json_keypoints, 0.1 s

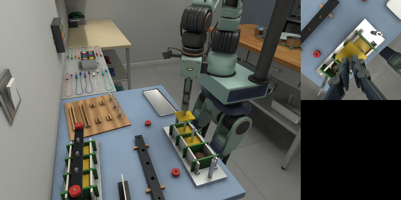R 320 229 197, 1 -1 -100, -50 -86 0, 9. Base. Camera 615 760 586, -25 -81 -53, -96 30 1
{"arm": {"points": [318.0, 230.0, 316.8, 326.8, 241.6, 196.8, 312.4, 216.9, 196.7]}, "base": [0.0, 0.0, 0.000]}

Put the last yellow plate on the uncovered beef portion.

{"arm": {"points": [306.9, 280.2, 309.7, 313.5, 289.1, 189.8, 303.6, 271.7, 189.6]}, "base": [0.0, 0.1, 0.000]}
